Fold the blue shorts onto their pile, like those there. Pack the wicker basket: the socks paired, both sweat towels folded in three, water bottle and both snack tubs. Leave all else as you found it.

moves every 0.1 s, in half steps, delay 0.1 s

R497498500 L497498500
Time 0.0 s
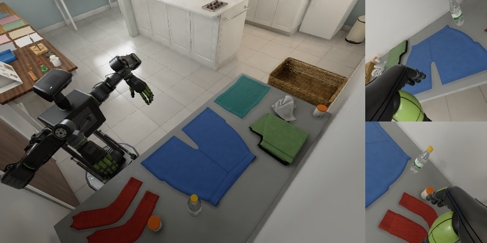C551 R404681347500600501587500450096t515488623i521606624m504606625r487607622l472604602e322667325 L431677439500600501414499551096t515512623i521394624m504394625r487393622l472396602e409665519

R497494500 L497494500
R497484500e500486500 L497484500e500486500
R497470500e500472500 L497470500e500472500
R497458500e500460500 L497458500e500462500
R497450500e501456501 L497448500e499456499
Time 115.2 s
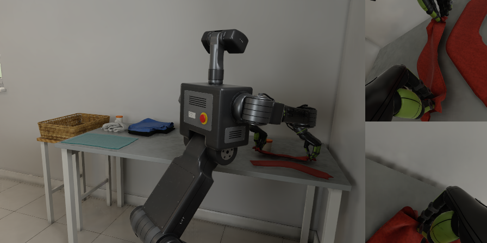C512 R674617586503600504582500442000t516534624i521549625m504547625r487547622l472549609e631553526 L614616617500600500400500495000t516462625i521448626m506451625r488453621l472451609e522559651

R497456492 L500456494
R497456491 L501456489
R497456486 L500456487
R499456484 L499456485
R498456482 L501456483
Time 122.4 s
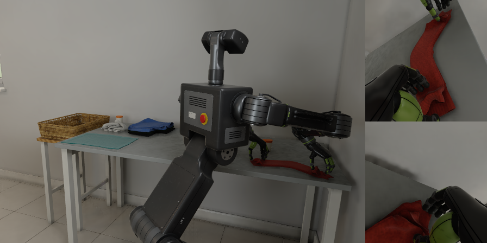C512 R668621550503600505582501443047t515516624i521578626m504578625r488578622l473580609e645552488 L603620585500600500400500496062t515491624i521414626m504414625r488414621l472412609e531567646

R489440491500490500500 L506442500500506500500l500498499
R487430487500488500500 L511436501500508500500t500501500e513460508
R486426484500484500500 L513440500500510500500e513458508
R483434480500480500500 L515458501500510500500
R482442478500478500500 L518478503499510498500
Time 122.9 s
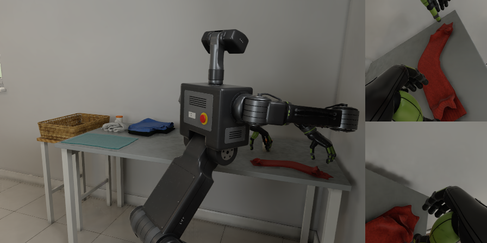C512 R665604547502600505588500453047t515516624i521578626m504578625r488578622l473580609e646543480 L605606586500600500400500504069t515495624i521412626m504411625r488411621l473412610e534558648

R482446477500476500500 L522488501499510498500
R479446475500474500500 L523492501500512500500
R478448473500474500500 L525494500500512500500
R478450472498474501500 L527494499500512500500
R477454468498474501500 L529494499500512500500
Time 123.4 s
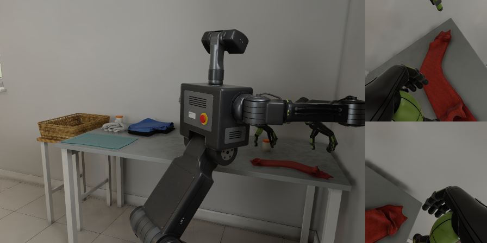C512 R661591542501600506596500472047t515516624i521578626m504578625r488578622l473580609e645538470 L611603586500600500401500513069t515495624i521412626m504411625r488411621l473412610e536557647

R476454466500472500500 L533494497500510500500
R475458464500472500500 L535494499500510500500
R475460462500474500500 L539494497500512500500
R472464461500474500500 L541496497499512498500
R472468459500472500500 L541496497499510498500
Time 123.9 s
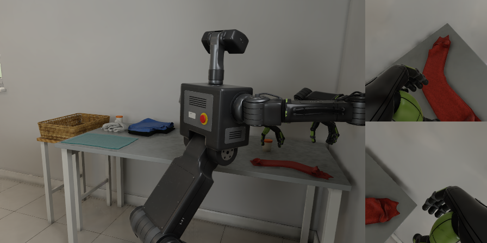C512 R654579531500600506600500499047t515516624i521578626m504578625r488578622l473580609e639533451 L622602586499600500403499525069t515495624i521412626m504411625r488411621l473412610e543555644

R471470457500472500500 L544496498500510500500
R470476455498474501500 L547496497502512499500
R471482457498476501500 L546496497501510497500
R475488462500480500500 L539498497499508498500e527492485
R480490471500484500500 L529498499500506500500
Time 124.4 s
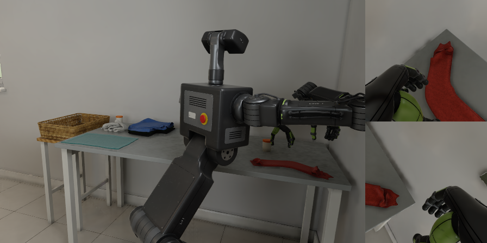C512 R647573520499600505597500523047t515516624i521578626m504578625r488578622l473580609e629534433 L635602585500600501406500534069t515495624i521412626m504411625r488411621l473412610e552554640

R485494482500488500500 L519498500500504500500
R491496491 L508498499
hold
hold
hold
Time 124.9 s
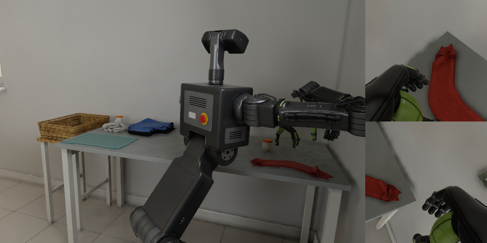C512 R645572516499600506595500530047t515516624i521578626m504578625r488578622l473580609e626534429 L639602585500600500407500536069t515495624i521412626m504411625r488411621l473412610e554554638

hold
hold
L497500503
L495500504500502500500
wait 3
L501504497
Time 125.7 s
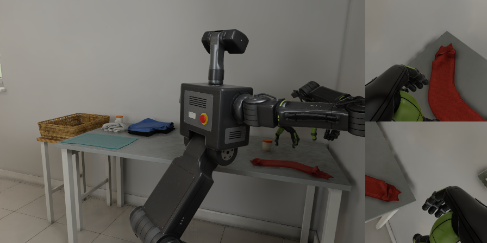C512 R645572516499600505595500530047t515516624i521578626m504578625r488578622l473580609e626534429 L638602585500600500407499537069t515495624i521412626m504411625r488411621l473412610e554554639

L503510497
L505522496500502500500
L509530497
L509536495500504500500
L509540495499504498500
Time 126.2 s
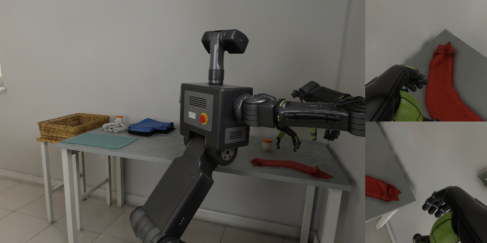C512 R645572516499600505595500530047t515516624i521578626m504578625r488578622l473580609e626534429 L640608584499600500408499538069t515495624i521412626m504411625r488411621l473412610e555556637

L507542496499504498500
L505544496500504500500
L501544497
L500544500
L498538501
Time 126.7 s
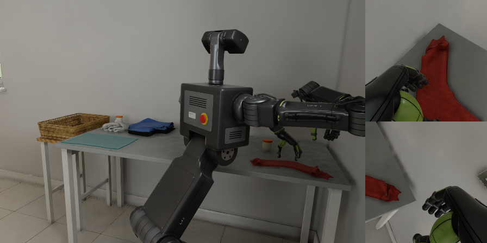C512 R645572516499600505595500530047t515516624i521578626m504578625r488578622l473580609e626534429 L642621583499600500409499541069t515495624i521412626m504411625r488411621l473412610e556564633

L498532501
L496524501
L496516501
L496510501
hold
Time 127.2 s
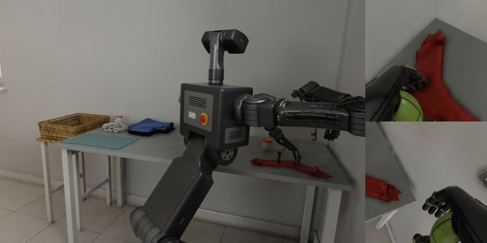C512 R644572516499600506595500530047t515516624i521578626m504578625r488578622l473580609e626534429 L643626583500600500409500541069t515496624i521412626m504412625r488411621l473412610e556567632

L496508501501502502500m500499500
Li500499499
L496508501501500502500
Lm500498501
Li500498500
hold
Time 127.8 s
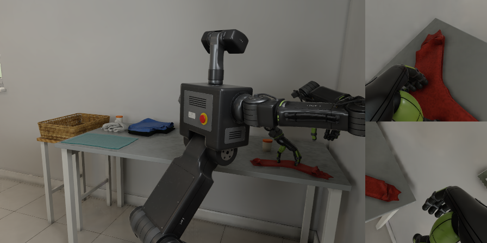C512 R645572516499600506595500530047t515516624i521578626m504578625r488578622l473580609e626534429 L643626583501600500409500542070t515496624i521411625m504412625r488411621l473412610e556567632

Lt500493501i500507501m500505501r500505500l499502500
Lt500493500i500507500l499502500
Lt500494500i500506500m500505500r500505500l499500499
Li500505500m500505500r500505500l499497498
Lt500495500i500505500m500505500r500505500l499497498
Li500505500m500505500r500505500l499494498
